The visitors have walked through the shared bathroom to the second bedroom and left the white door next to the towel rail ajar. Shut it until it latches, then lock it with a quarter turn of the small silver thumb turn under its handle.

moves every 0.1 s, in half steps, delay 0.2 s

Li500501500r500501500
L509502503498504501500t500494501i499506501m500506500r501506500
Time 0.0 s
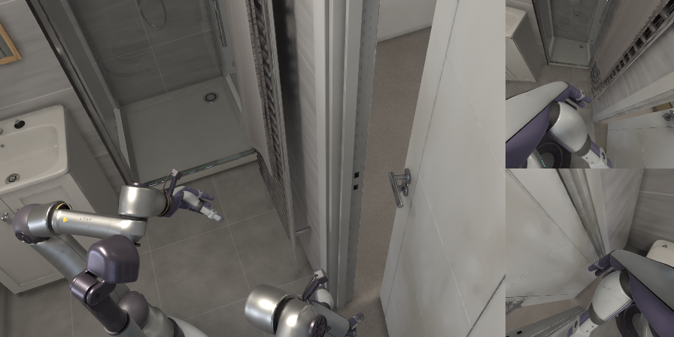C551 R513745353521562575557555439106t516488636i528615637m505616638r482616634 L442756424575566494536452420106t517512636i528385637m505384638r482384634

L523508506498510504500t500489501i499511501m500512500r501512500
L549516513498516508500t500488501i499513500m500512500r501512500
L578524520498524511500t500488500i499511500m500512500r501512500
L596532525498530511500t500489500i499510500m500512500r501512500
L599534526498532508500t500489500i499512500m500512500r501512500
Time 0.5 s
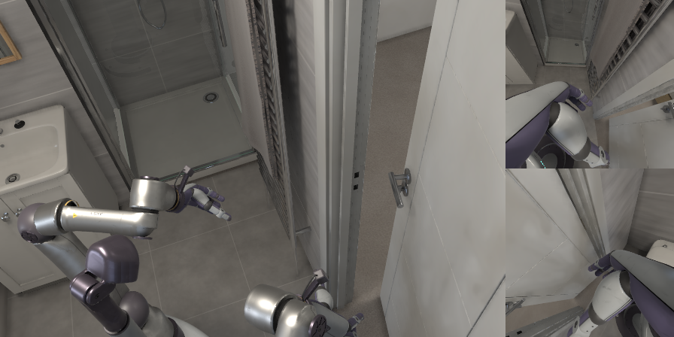C551 R513745353521562575557555439106t516488636i528615637m506616638r482616634 L453760427570570484528452417084t517499637i527399638m506397638r484397634

L599532526501534502500t500488500i499511500m500512500r501512500
L597532527503536498500t500489500i499511500m500512500r501512500
L592530526505536497500t500491500i499510500m500511500r501510500
L590532524507534493500t500493500i500505500m500505500r500505500
L585528523511534491500t500498500i500504500m500503500r500503500
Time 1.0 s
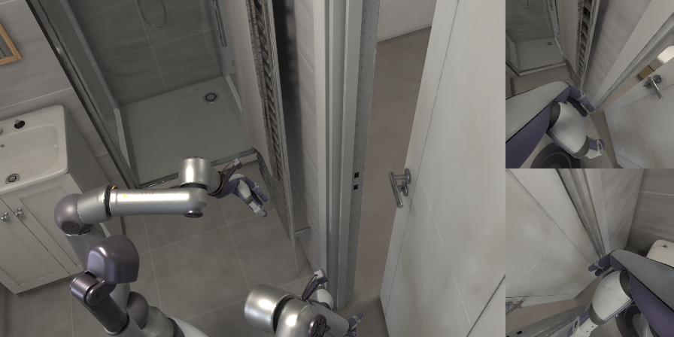C551 R513745353521562575557555439106t516488636i528615637m505616638r482616634 L479769433559572462501453412050t517483637i525416638m506416638r485416634

L582526522512534489500t500497500
L579526522514532488500t500498499i500504499m500502499
L577526521514530486500t500493499i500505499m500503499
L574524518516528484500t500499500i500499500m500501500
L572522517519526485500i500498500m500499500
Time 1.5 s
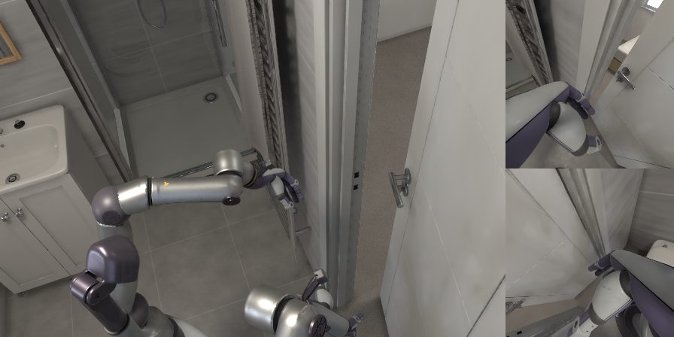C551 R513745353521562575557555439106t516488636i528615637m505616638r482616634 L501777438552571453468464412040t517477636i525422638m505420637r486419634

L569522517521526484500
L567522518521526484500i500499500m500499500
L562520517523522484500
L560520515525520483500
L560520515525520483500
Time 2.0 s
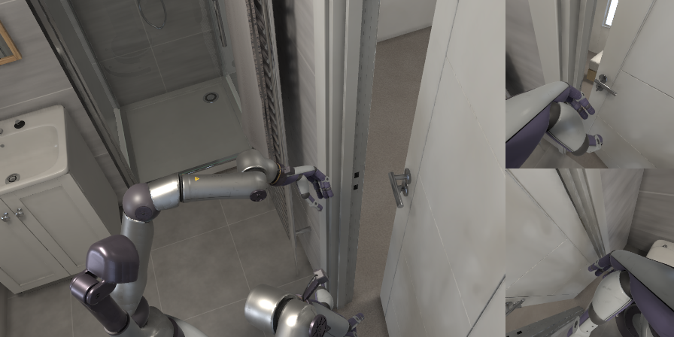C551 R513745353521562575557555439106t516488636i528615637m506616638r482616634 L520783443551573454444487418041t517477637i525419638m506419637r486419634

L559520516528518484500
L555518514528516484500
L554518512528516484500
L552518513529514483500
L549518513531512484500
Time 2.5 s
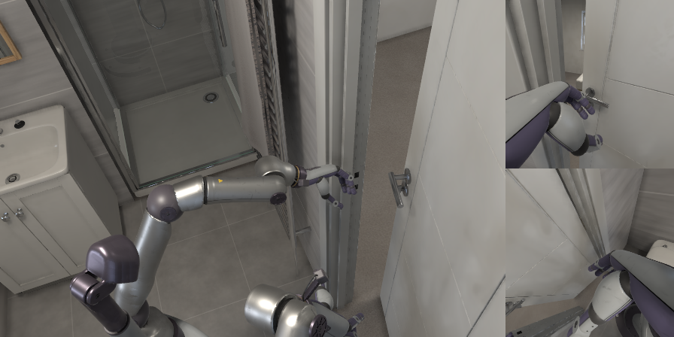C551 R513745353521562575557555439106t516488636i528615637m505616638r482616634 L536789447554576464430517430042t517477637i525419638m506419637r486419634

L548518514532510486500
L547518512532510486500
L544518512533506485500
L543516510533504485500
L542516508534502487500
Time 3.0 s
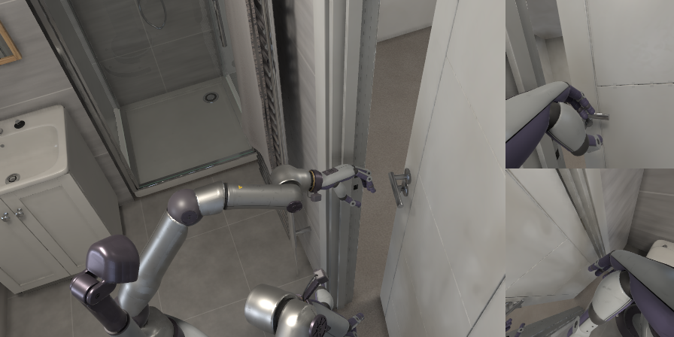C551 R513745353521562575557555439106t516488636i528615637m506616638r482616634 L549794451562576481428546447042t517477637i525419638m505419637r486419634

L540518509534502489500
L539516508534500489500
L539516508536500488500
L535516506536498488500
L535518506534496489500
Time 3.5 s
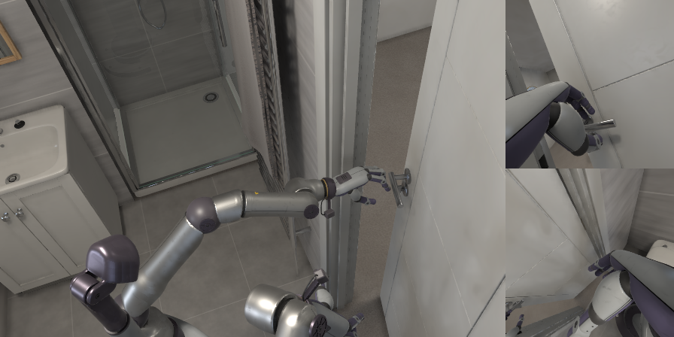C551 R513745353521562575557555439106t516488636i528615637m506616638r482616634 L561798455570571504434568467042t517477637i525419638m506419637r486419634

L528512503528496491500
L518510502520496494500
L510504501511498498500
hold
hold
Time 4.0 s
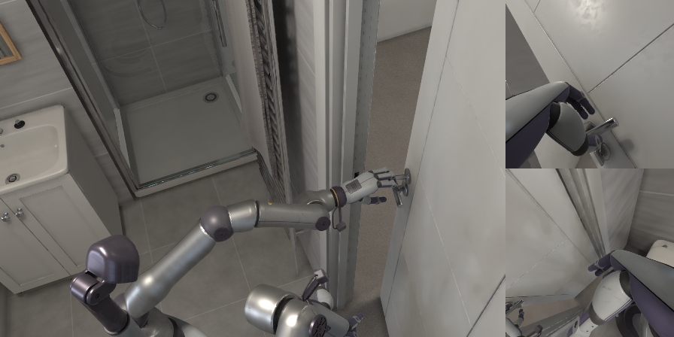C551 R513745353521562575557555439106t516488636i528615637m506616638r482616634 L567801456574563522440578482042t517477637i525419638m505419637r486419634

L503502501500500500500t500499500r500501500
L513512501t500495500i500504500m500504500r500505500
L524522503
L531528506t500495500i500504500m500504500r500505500
L533530507t500496500i500504500m500504500r500505500
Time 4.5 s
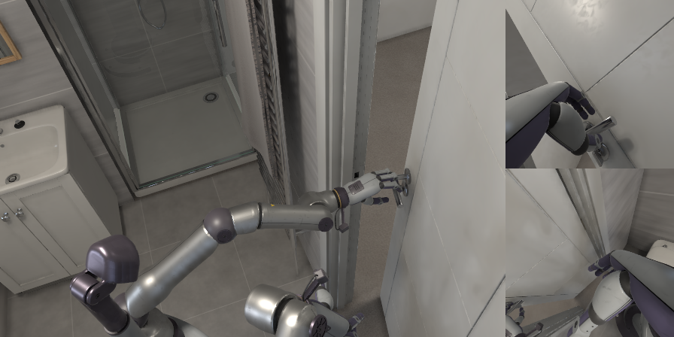C551 R513745353521562575557555439106t516488636i528615637m505616638r482616634 L570804457574563522439577482035t517474637i525422638m505422637r486422634

L529526504t500496500i500504500m500504500r500505500
L522518504t500496500i500504500m500504500r500505500
L511508502t500496500i500504500m500504500r500506500
Lt500496500i500504500m500504500r500506500
L492498498502498499500t500496500i500504500m500504500r501506500
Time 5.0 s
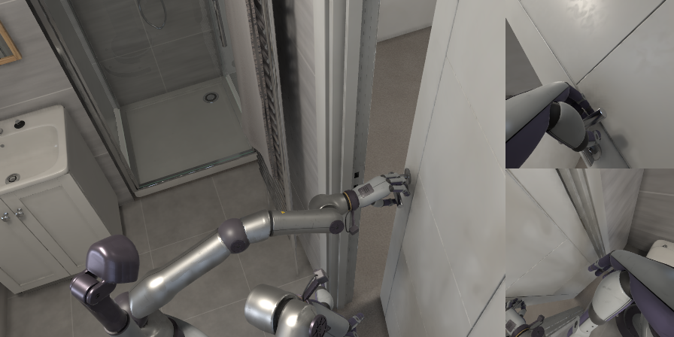C551 R513745353521562575557555439106t516488636i528615637m505616638r482616634 L577810458574563522439577482024t517468637i524428638m506428637r486430634

L483500497500496500500t500496500i500504500m500504500r500500499
L471500493500494500500t499496500i500504500m500504500
L457502490500492500500t499495500i500504500m500504500
L442498486500488500500t500495500i500504500m500504500
L433500482500486500500t500495500i500505500m500499500r500503499
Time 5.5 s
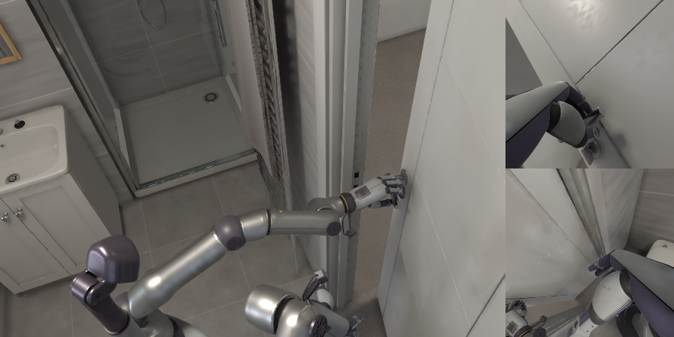C551 R513745353521562575557555439106t516488636i528615637m505616638r482616634 L571809456574563525440578480012t516462637i524434638m506433638r486427635

L428500478500484500500t500495500i500505500m500499500
L428500476498484501500t500495500i500505500
L438500476498486501500t500500499i500505500
L447502478500488500500t501494498i500502499m500502499
L459500482500490500500t502482493i499508496m500505498r500503499
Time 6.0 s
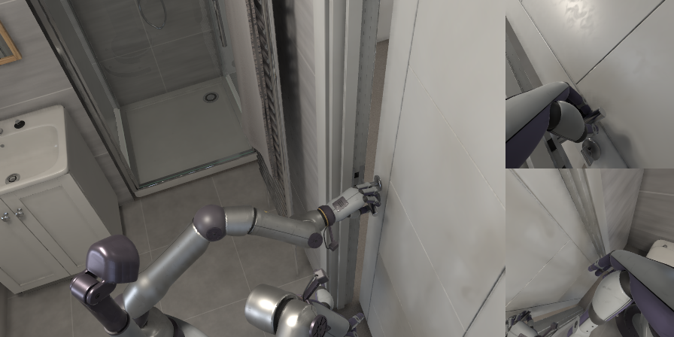C551 R513745353521562575557555439106t516488636i528615637m505616638r482616634 L552809451570563535444578472005t516458638i523440638m506433638r486429634

L467498486498492501500t503472488i499512494m500508497r500504499
L476496489500494500500t504470486i499514493m500508496r500505499
L481494489500496500500t503475488i499517493m500505498
L481492489500496500500i499517492r500506498
L487492492m500502499
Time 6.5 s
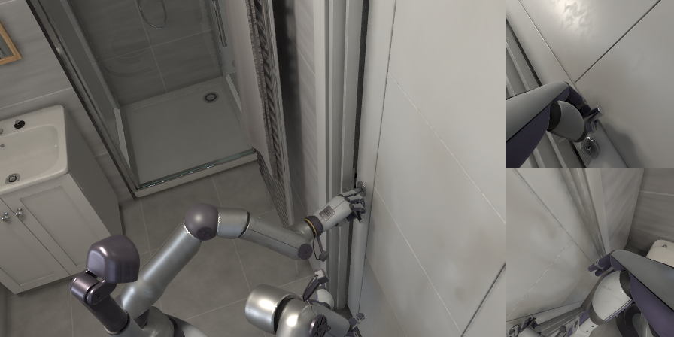C551 R513745353521562575557555439106t516488636i528615637m506616638r482616634 L543810448567563540446578468000t516451635i523442637m506440635r487431634

L491492494500498500500
L491492494500498500500
L491492494i499517492
Lt504475488i499515493m500503498r500505499
hold
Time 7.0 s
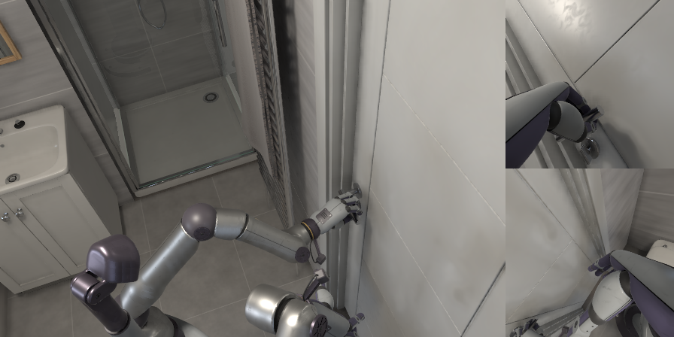C551 R513745353521562575557555439106t516488636i528615637m506616638r482616634 L541811447566563541446577467000t516451635i523441637m506439635r487430634

hold
L498492497t502488495i499508497m500502499r500503499
L503492498t500501500i500501500m500501500r500500499
Lt500501500i500499500m500499500r500499500
Lt500501500i500498500m500498500r500498500
Lt501500499i500497500m500497500r500497500
L499496498t501500499i500497500m500496500r500496500
L490488492t501510500i501491501m500490502r499492500
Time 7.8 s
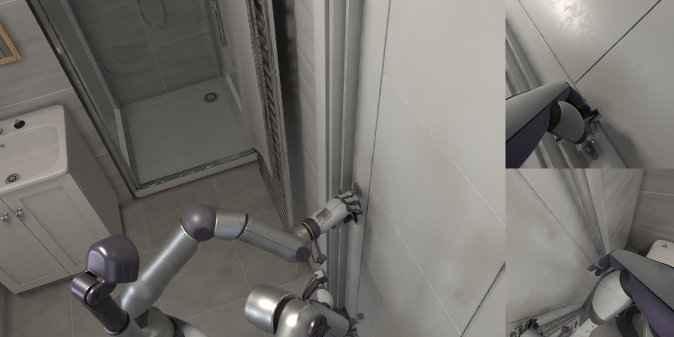C551 R513745353521562575557555439106t516488636i528615637m505616638r482616634 L541810447566563541446578467001t515456636i523440637m505438635r486429634

L478480486t501516500i501488501m500488502r499491500
L467478483513504501500t501516500r500495500
L463484484524510501500t501513500m500497501r500500499
L462490487530514502500t500503501i500498500r500503500
L465494494533516502500t500498501r500504500
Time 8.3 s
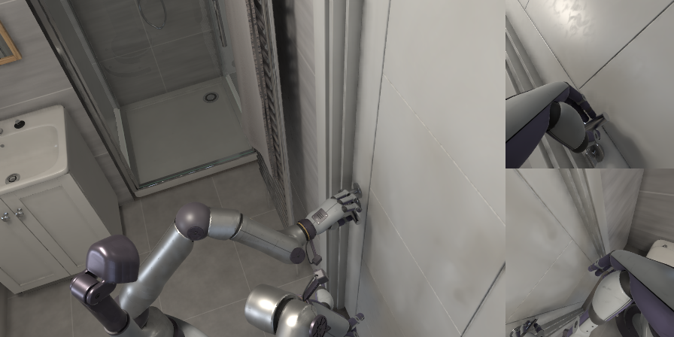C551 R513745353521562575557555439106t516488636i528615637m506616638r482616634 L536805444567560544446580474030t517473636i524427638m505425637r486420634

L468500499534516501500r500503500
L472504504534516501500t500497500m500499500r500502500
L474510508533516502500
L477512513533516502500
L481516515534516501500
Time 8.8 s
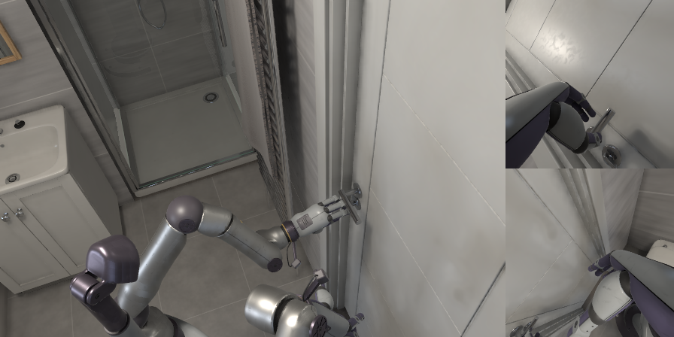C551 R513745353521562575557555439106t516488636i528615637m505616638r482616634 L527804443573546550443582508031t517473637i525426638m505425638r486424634

L483520518534516501500
L489524519533516502500
L491528523533516502500
L494528523533516499500
L496528527533516499500
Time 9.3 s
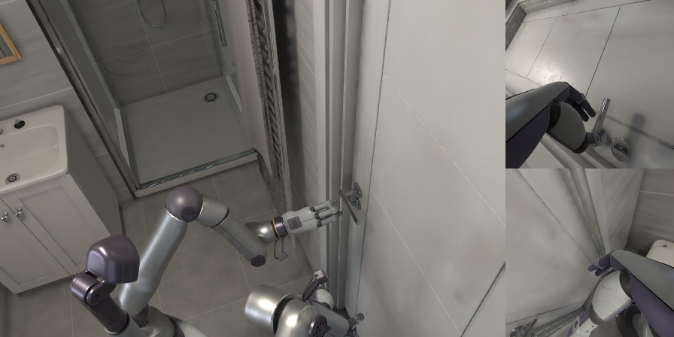C551 R513745353521562575557555439106t516488636i528615637m506616638r482616634 L523808448580531551446572542031t517472637i525426638m506425638r486424634

L501530526533516502500
L505532526534516501500
L508534526534518501500
L511530527533516502500
L514528524533516502500
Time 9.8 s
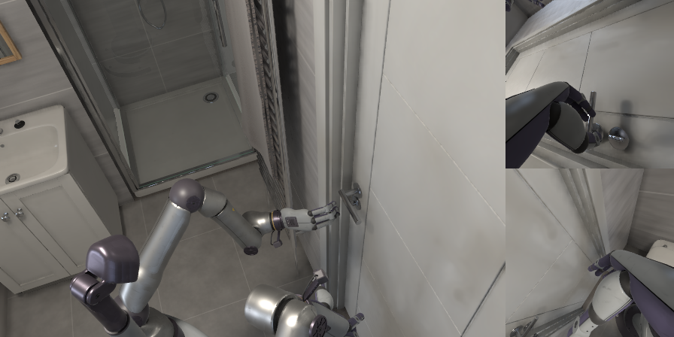C551 R513745353521562575557555439106t516488636i528615637m505616638r482616634 L524816455588515545454554571031t517472637i525426638m505425638r486424634

L517526522534516501500
L520522523534516501500
L522518519533516502500
L521510513528514503500
L516504509520510501500
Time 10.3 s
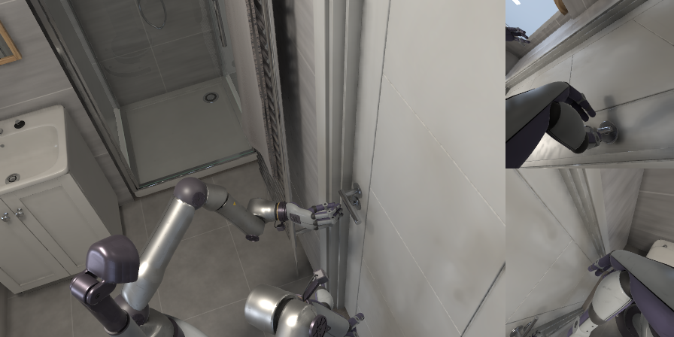C551 R513745353521562575557555439106t516488636i528615637m505616638r482616634 L529822461594503534466526590031t517472637i525426638m506425638r486424634

L508502504512506499500
L503502501
hold
hold
L509502503t500497500i500504500m500503500r500503500
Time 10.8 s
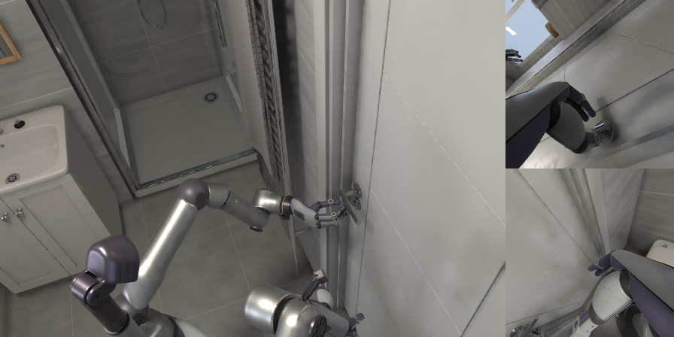C551 R513745353521562575557555439106t516488636i528615637m505616638r482616634 L532823462596500528472514595031t517472637i525426638m505425638r486424634

L519504504t500495500i499506500m500505500r500505500
L527504504m500505500r500505500
L528502506t500495500i499506500m500505500r500505500
L523502506t499496500i499506500m500505500r500505500
L518500505t499496500i499506500m500505500r500505500
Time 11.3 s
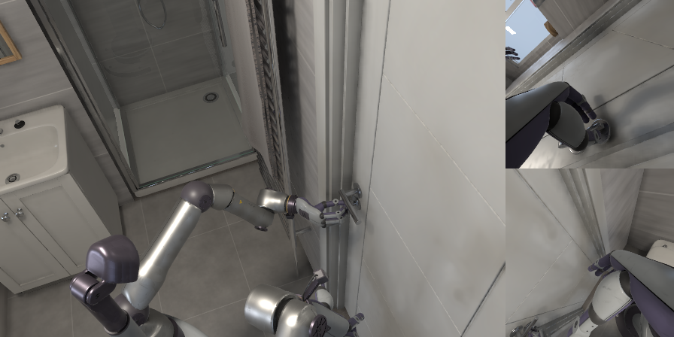C551 R513745353521562575557555439106t516488636i528615637m506616638r482616634 L537824463596500528472514595020t517467637i524432638m506430638r487430634

Lt500495500i499506500m500505500r500505500
L503500501t500495500i499506500m500505500r500505500
Lt500495500i499506500m500505500r500505500
L500500500497498499500t500500499i500502499m500505500r500505500
L500500500485500496500t501489496i499508497m500503498r501507500
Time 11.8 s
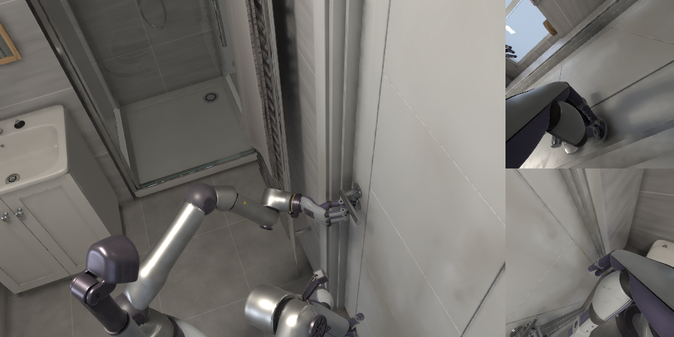C551 R513745353521562575557555439106t516488636i528615637m505616638r482616634 L539824463596500528472514595007t516462637i523440639m506437638r487438634

L500500500467500491500t503477491i499514493m500506496
L500500500450500486500t504467486i499518492m500508495
L500500500435500481500t505469487m500510495
L502498499428500478500
L502498499427500477500m500511495
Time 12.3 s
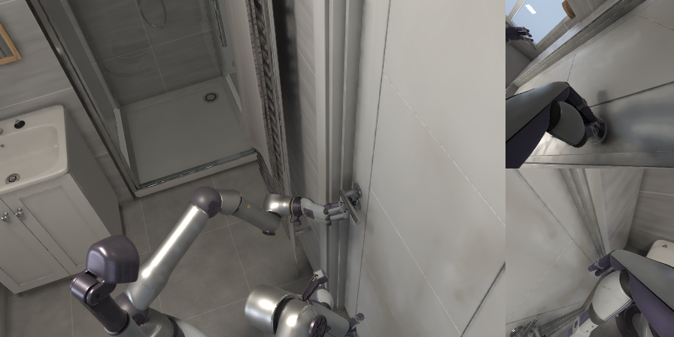C551 R513745353521562575557555439106t516488636i528615637m505616638r482616634 L539824463596501528475550583004t515460636i523442638m506437638r488444634

L502498499427500477500
L502498499427500477500
L500498500428500478500
L500498500429498480500
L500500500429498480500
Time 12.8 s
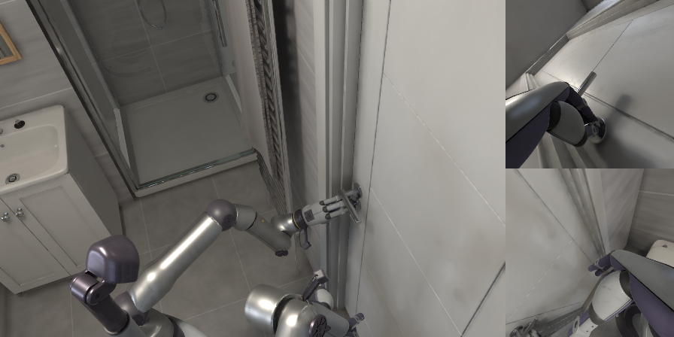C551 R513745353521562575557555439106t516488636i528615637m506616638r482616634 L539824463596500527492595530004t516459636i523441638m506437638r488444634

L500500500433500479500
L500500500452500486500
L500500500468498492500
L500502500483498497500
hold
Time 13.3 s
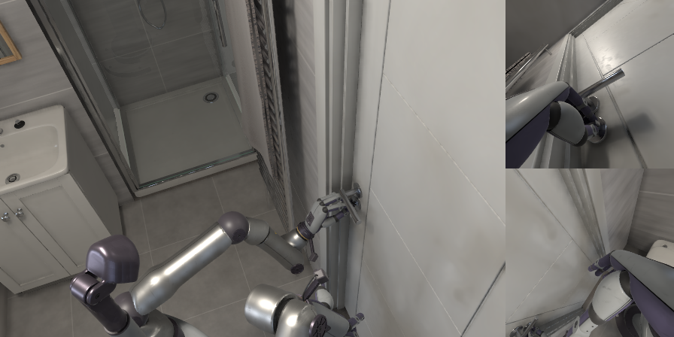C551 R513745353521562575557555439106t516488636i528615637m506616638r482616634 L539823463596500528506597479004t516459636i523441638m506437638r488444634

hold
L500502500t504478492i499514494m500509496
L497502499t501492498i500505499m500503499
L491502497t500501500i500499500m500499500r500499500
L482502495t500501500i500499500m500499500r500498500
L466502489t500502499i500499499m500499499r500498500
L451500484501500502500t500502500i500499499m500499499r500497500
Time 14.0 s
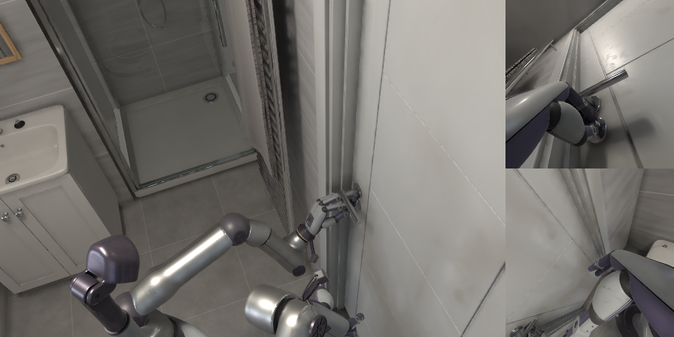C551 R513745353521562575557555439106t516488636i528615637m506616638r482616634 L538823463596500528507597476007t515460637i523439639m505434639r488443634

L438498479506502508500t500506500i501494499m500495499r499493500
L429496473509502518500t501510501i501487500m500490500r499487500
L426496468513504523500t501515501i501485500m500487500r499484499
L425496463515504526500t501514500i501485500m500487500r498482499
L428496464513504527500t501509500m500493500
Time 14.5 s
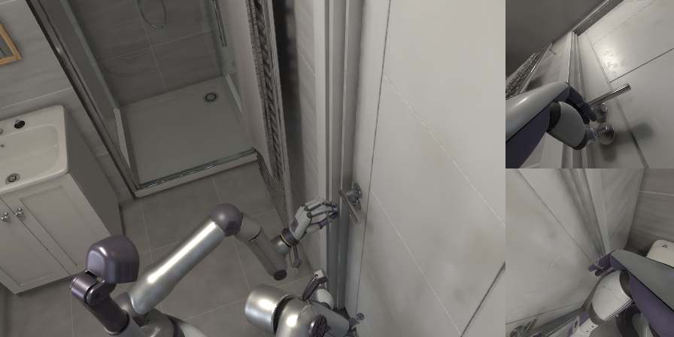C551 R513745353521562575557555439106t516488636i528615637m506616638r482616634 L522823457596508528498598481023t516468637i524430638m505427638r487433634

L438494464512504526500
L453496473511504519500t500501500
L471498481508502512500
L486500490
hold
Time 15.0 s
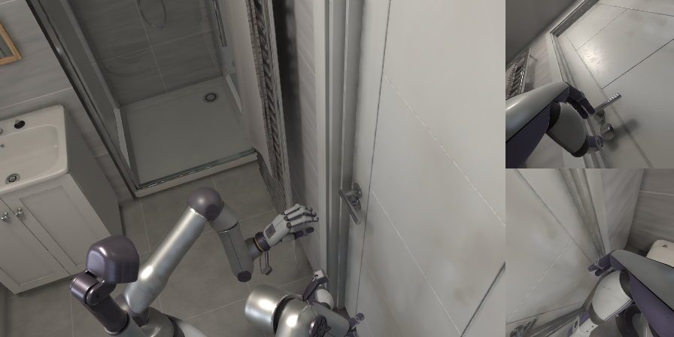C551 R513745353521562575557555439106t516488636i528615637m506616638r482616634 L506823449593525528476597492045t517479637i525418638m506418638r485418633

hold
hold
hold
hold
hold
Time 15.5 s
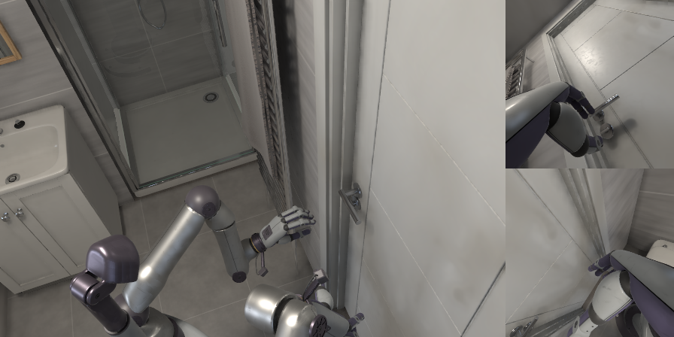C551 R513745353521562575557555439106t516488636i528615637m506616638r482616634 L505823448593526528475597493045t516479637i525418638m506418638r485418633

hold
hold
hold
hold
hold
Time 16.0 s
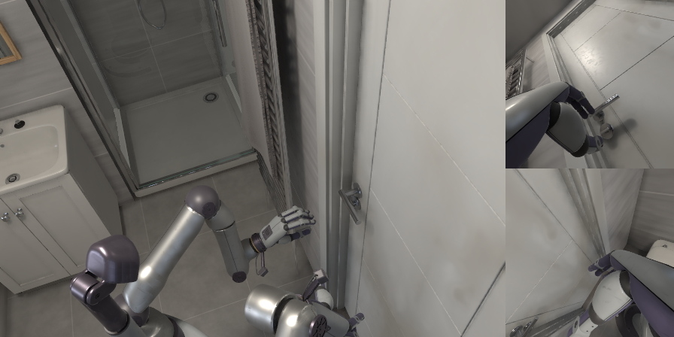C551 R513745353521562575557555439106t516488636i528615637m505616638r482616634 L505823448593526527475597493045t516479637i525418638m506418638r485418633

done
